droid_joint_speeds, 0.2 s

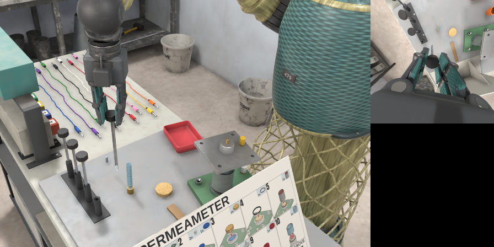R joints 123 9 61 72 -52 -82 -6, 832 87 353, -1 0 -100, -85 53 1, 26. Torso joints 619. Base. Camera 1047 772 840, -41 -69 -59, -87 49 4

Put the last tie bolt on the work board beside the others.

[-0.15, -0.13, -0.32, -0.36, 0.13, 0.16, 1.12, 0.81, -0.004, 0.000, 0.000, 0.00]
